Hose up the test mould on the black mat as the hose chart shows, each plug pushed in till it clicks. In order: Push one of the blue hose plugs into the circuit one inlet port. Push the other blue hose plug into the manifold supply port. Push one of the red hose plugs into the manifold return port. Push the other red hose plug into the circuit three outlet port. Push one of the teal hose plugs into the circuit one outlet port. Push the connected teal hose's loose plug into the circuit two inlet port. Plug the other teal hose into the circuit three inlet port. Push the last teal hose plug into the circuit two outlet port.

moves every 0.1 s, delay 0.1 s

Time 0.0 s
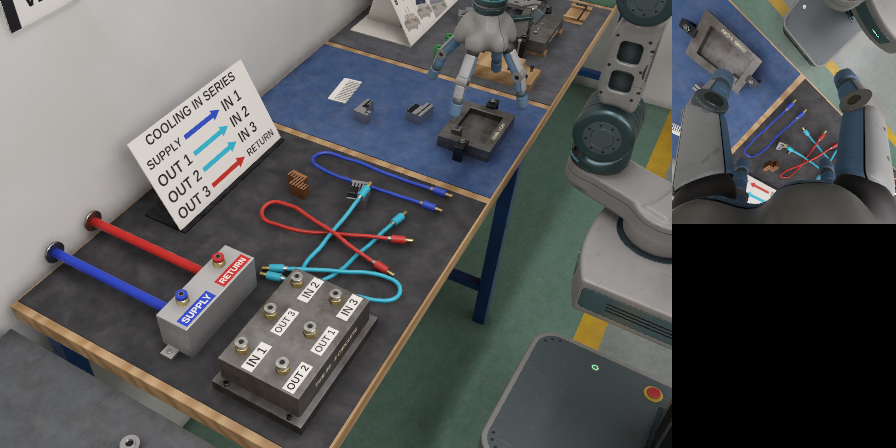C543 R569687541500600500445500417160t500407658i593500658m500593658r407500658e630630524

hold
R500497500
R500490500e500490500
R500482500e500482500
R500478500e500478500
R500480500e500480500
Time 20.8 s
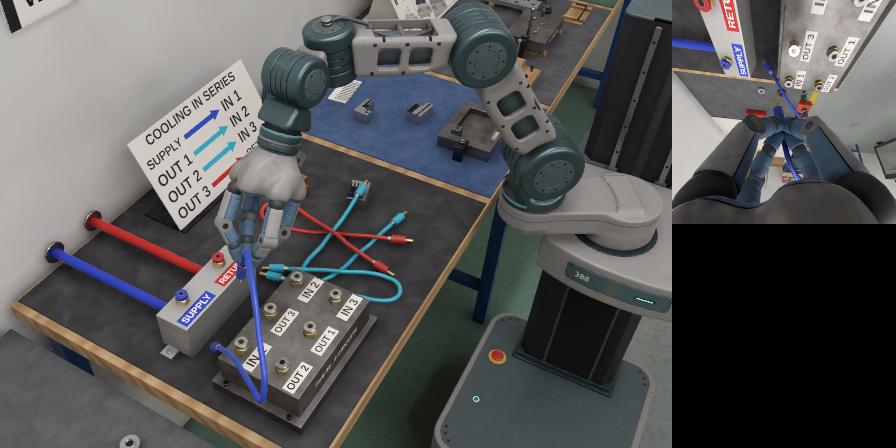C543 R469689429475586456542469415004t500490660i507500660m500513657r487500657e552631481

R496539483493487497500t500525484i467500476m500474483r527500482
R498529488496493498500t500526484i466500475m500473482r528500481
R500515494t500526483i465500474m500472481r529500480
R500506498t500527482i464500473m500471480r530500479
Rt500528482i464500472m500470479r531500478
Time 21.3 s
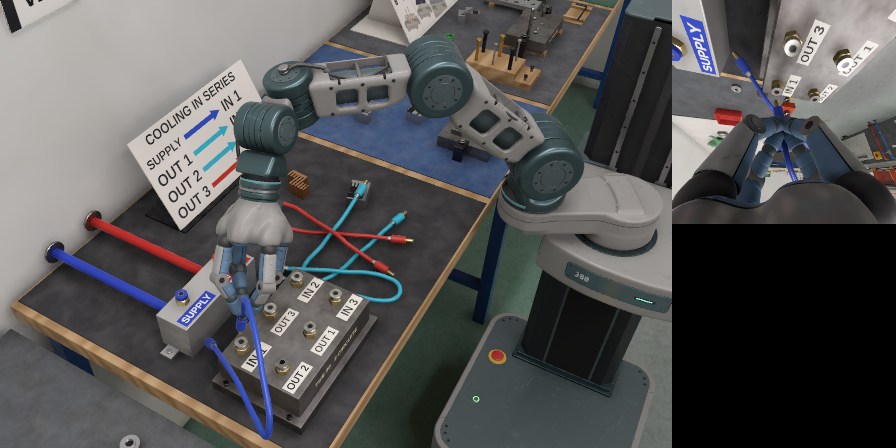C543 R467704422487583446554461426004t500491660i507500659m500513657r487500657e538644480

Rt500528481i463500470m500469478r532500477
Rt500529480i462500469m500468477r532500476
Rt500530480i461500468m500467476r533500475
Rt500530479i460500467m500466475r534500474
Rt500531478i459500466m500465474r535500473
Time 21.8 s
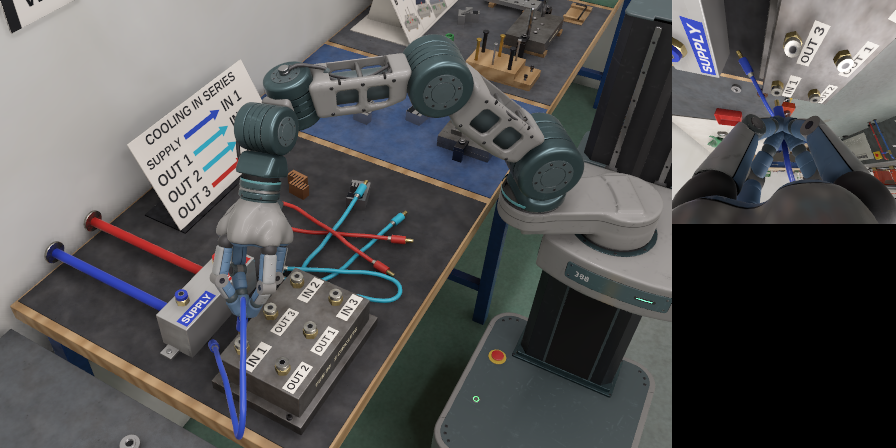C543 R468705422487583446554461426003t500491660i507500659m500513656r487500657e538644480

Ri459500465m500465473r536500472
Rt500532477i458500464m500464472r537500471
Rt500533476i457500462m500463471r537500470
Rt500532477i458500464m500464472r536500471
Rt500529481i462500470m500469478r532500477
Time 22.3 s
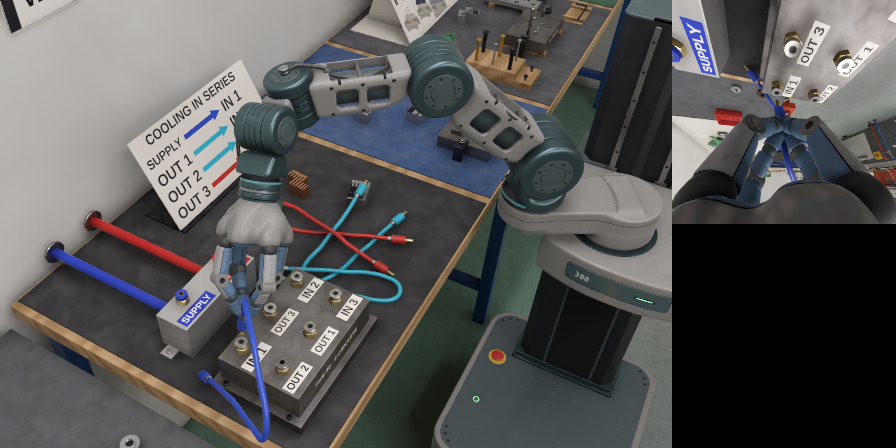C543 R467705422487583446554461426003t500491660i507500659m500513656r487500657e538644480

Rt500525483i467500475m500473482r527500481
Rt500522487i472500481m500478487r522500486
Rt500518490i477500486m500484491r517500490
Rt500517491i479500488m500486493r515500492
Ri478500486m500484491r516500490
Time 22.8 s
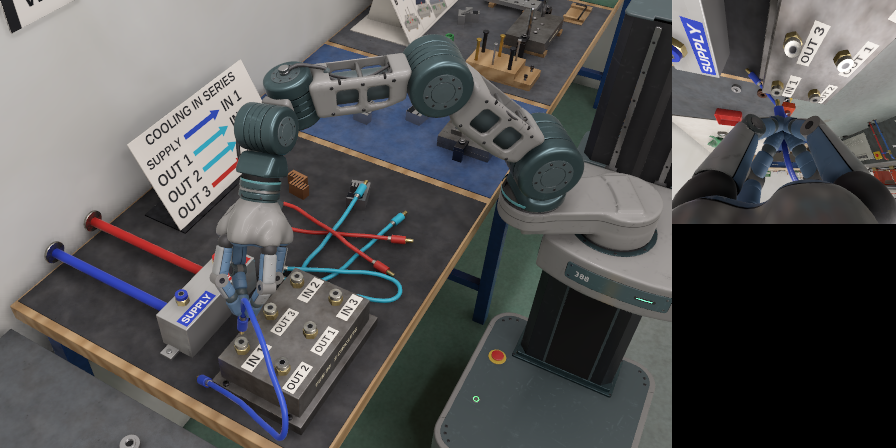C543 R467705422487583446554461426004t500490660i507500660m500513657r487500657e538644480

Rt500519490i477500485m500483491r517500490
Rt500519489i475500484m500482490r518500489
Rt500520488i474500483m500481489r520500488
Rt500521488i473500482m500480488r521500487
Rt500522487i472500481m500479487r522500486
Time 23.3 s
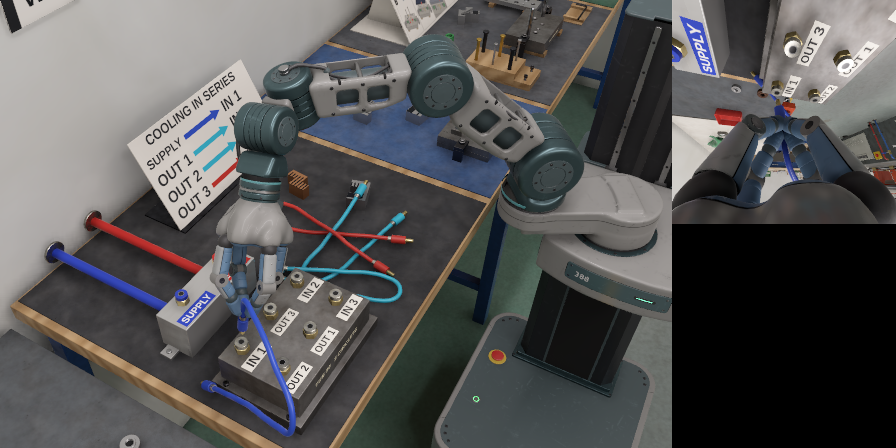C543 R467705422487583446554461426004t500490660i507500660m500513657r487500657e538644480

Ri471500480m500478486r523500485
Rt500523486i470500479m500477485r524500485
R500499500t500524485i469500478m500476484r525500484
R501497500499502500500i468500477m500475484r526500483
R501493501499504500500t500525484i467500476m500474483r527500482
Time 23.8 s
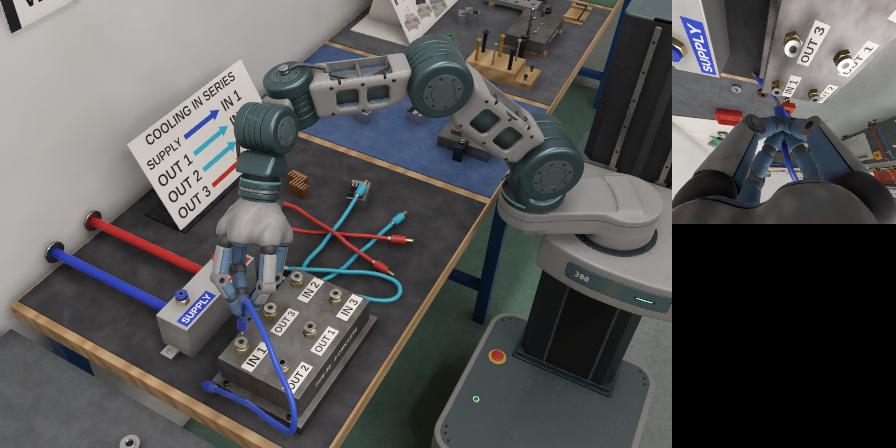C543 R467704422486583446554461426004t500490660i507500659m500513657r487500657e538644480

R502488503500508500500t500526484i466500475m500473482r528500481
R503483504500511500500t500526483i465500474m500472481r529500480
R505475505500516501500t500527482i464500473m500471480r530500479
R506468507500522501500t500528481i463500471m500470479r531500478
R509459509500528500500m500469478r531500477
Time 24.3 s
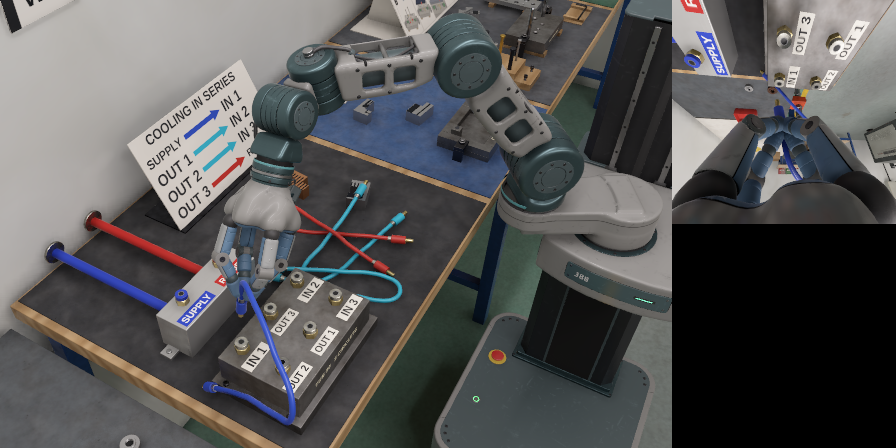C543 R468695424475583450537460416003t500491660i507500659m500513656r487500657e547635480

R510451512499532500500t500529481i462500470r532500477
R511444516500536500500t500525484i467500476m500474483r527500482
R513439519500536500500t500521487i472500481m500479487r522500486e543486492
R515437521500523500500t500518490i478500486m500484491r516500490
R515437525500509500500t500514493i484500490m500490495r510500494
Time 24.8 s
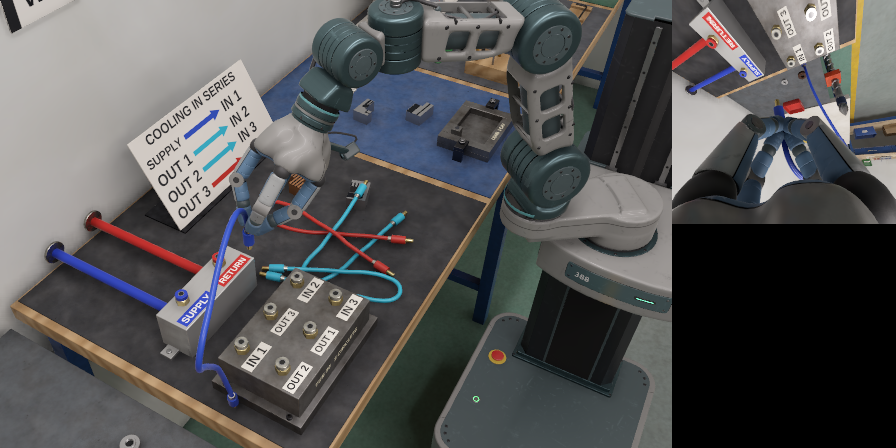C543 R474667432451582471485459410004t500490660i507500659m500513656r487500657e571623477

R513440527t500514493i484500491m500490495
R512447524i482500490m500489495r512500494
R509464518t500516492i481500489m500488494r513500493
R502479514501500501500t500517491i479500488m500486493r514500492e471514529
R502486509i478500487m500485492r516500491e481517522
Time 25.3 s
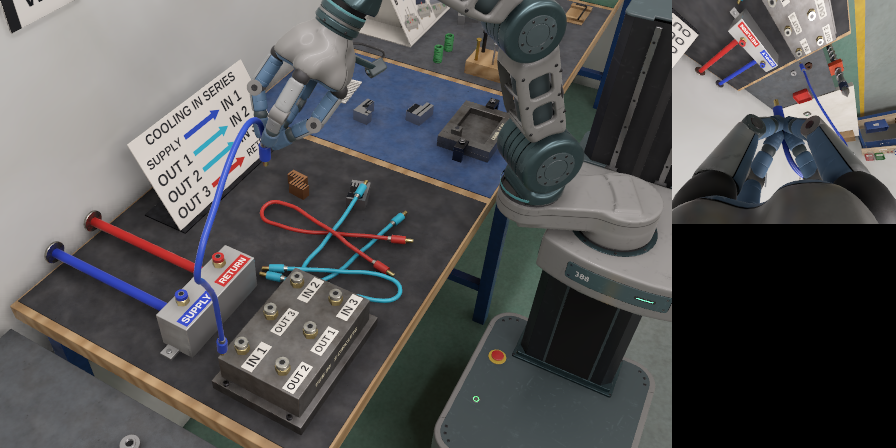C543 R480641444449582474481460410004t500490660i508500660m500514657r486500657e568624486

R506488506499499500500t500518490i477500486m500484491r517500491e494513509
R509487506499499499500t500519489i476500485m500483490r518500490e502505499
R508485506t500520489i475500484m500482490r519500489
R504483508t500520488i474500483m500481489r520500488
R503486508t500521488i473500482m500480488r521500487
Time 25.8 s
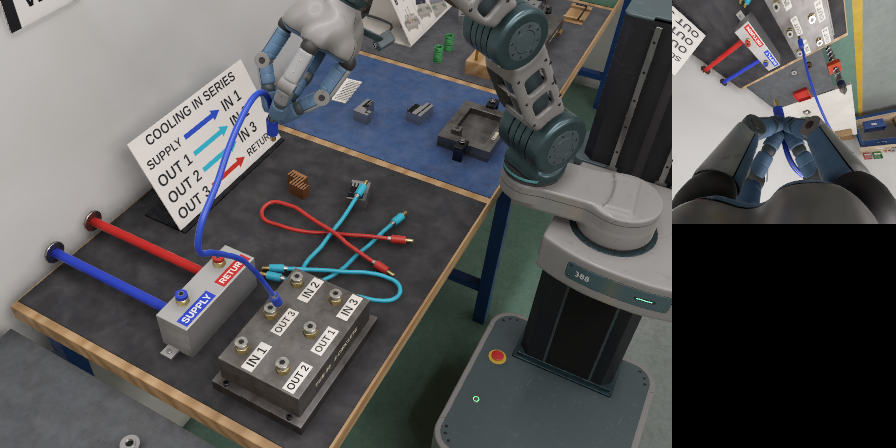C543 R483634448450582473482459410004t500490660i508500660m500513657r486500657e563629490

R503490505t500522487i472500481m500479487r522500486
Rt500522486i471500480m500477486r523500485
Rt500523486i470500479m500476485r524500485
Rt500524485i469500478m500475484r525500483
Rt500520488i474500482m500480488r520500487
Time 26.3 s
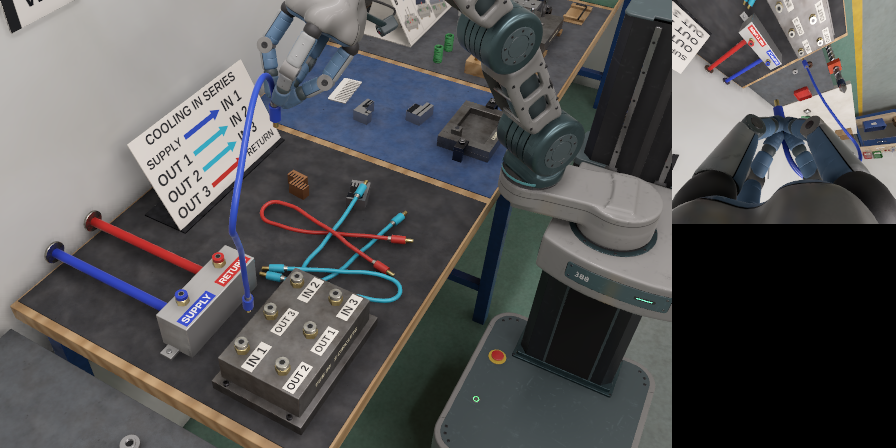C543 R484630450450582473482460410004t500490660i507500659m500513657r486500657e561630488

Rt500516491i479500487m500486492r515500491
Rt500512494i486500492m500492496r509500496
Rt500511494i487500493m500494497r507500496
Rt500512494i486500493m500493497r508500496
Rt500513494i484500492m500491496r510500495
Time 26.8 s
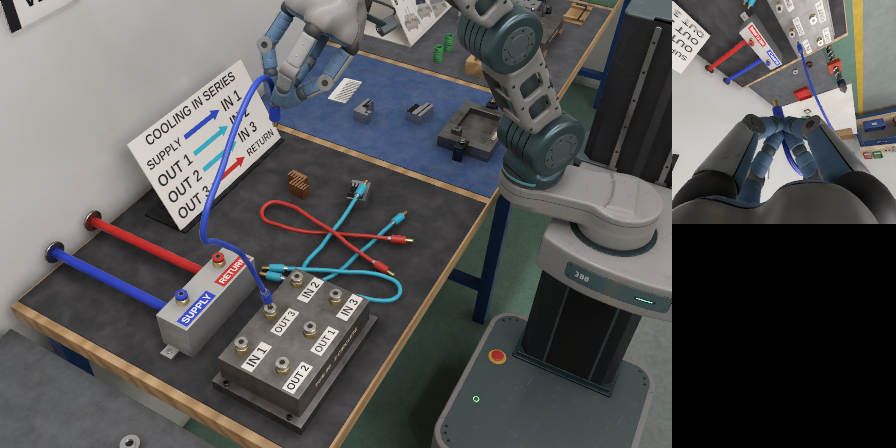C543 R484630450450582473482460410005t500490660i508500660m500514657r486500657e561630488

Rt500514493i483500490m500490495r511500494
Rt500515492i482500489m500489494r512500493
Rt500516492i480500489m500487494r513500493
Rt500517491i479500488m500486493r514500492
Rt500517490i478500487m500485492r516500491
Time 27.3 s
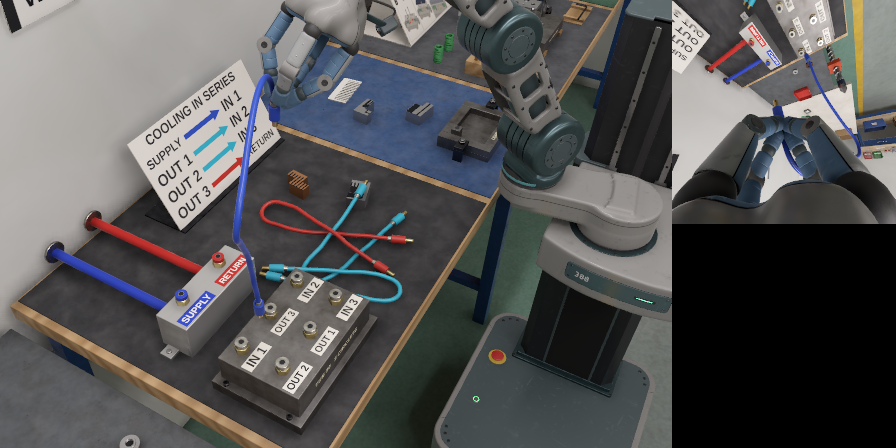C543 R484630450450582473482460410004t500490660i508500660m500514657r486500657e561630488

Rt500518490i477500486m500484491r517500491
Rt500519489i476500485m500483490r518500490
Rt500520489i475500484m500482490r519500489
Rt500520488i474500483m500481489r520500488
hold
